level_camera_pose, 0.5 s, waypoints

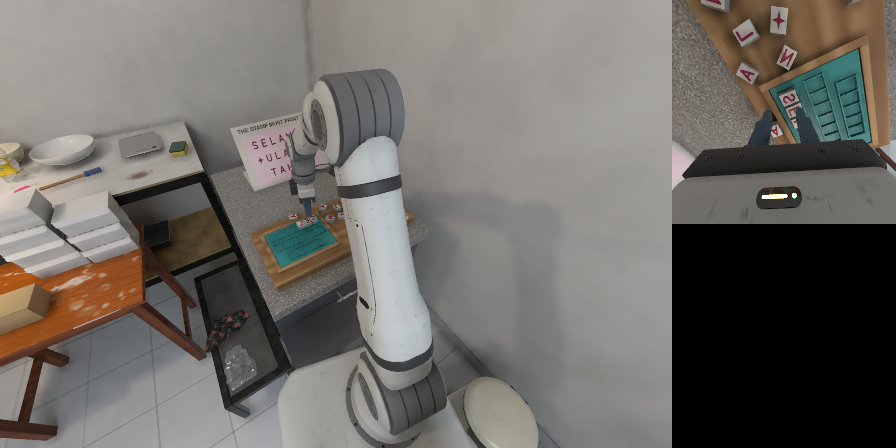R -93 542 591, -1 100 0, 20 0 -98, 34. Base. Head -17 46. Camera 637, 0 72 70, 100 0 0
R477636398499600500520500402034 B500500500 E500500

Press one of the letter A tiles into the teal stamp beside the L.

R487637412499600500459500409034
